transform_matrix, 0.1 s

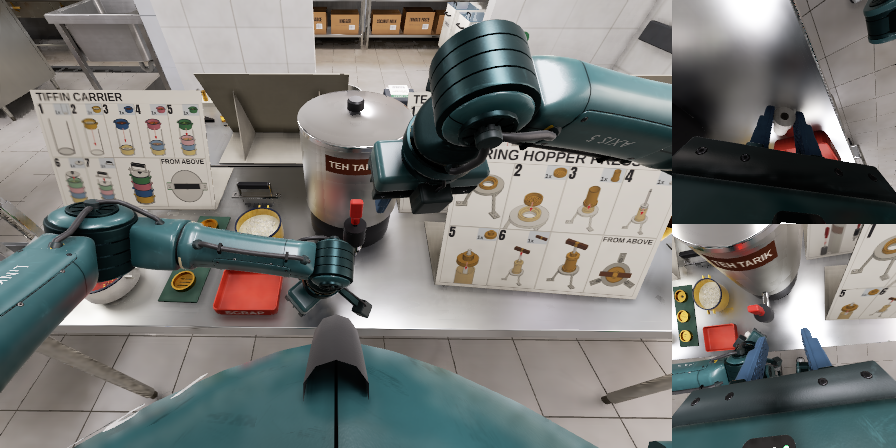R 393 -90 289, 42 4 -91, 9 -100 0, 46. L 391 57 18, 24 25 -94, -72 70 0, 28. Base. Head 0 48. Camera 108 0 560, 67 0 -74, 0 -100 0
right matrix: 0.905 0.095 0.416 0.393 0.086 -0.995 0.039 -0.090 0.417 0.001 -0.909 0.289; gripper: 0.046
left matrix: -0.655 -0.716 0.240 0.391 -0.673 0.698 0.247 0.057 -0.345 0.000 -0.939 0.018; gripper: 0.028
base: 0.000 0.000 0.000
head: 0.000 0.838

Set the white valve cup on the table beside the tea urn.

left matrix: -0.655 -0.716 0.240 0.391 -0.672 0.698 0.247 0.056 -0.344 0.001 -0.939 0.018; gripper: 0.019
head: 0.001 0.837
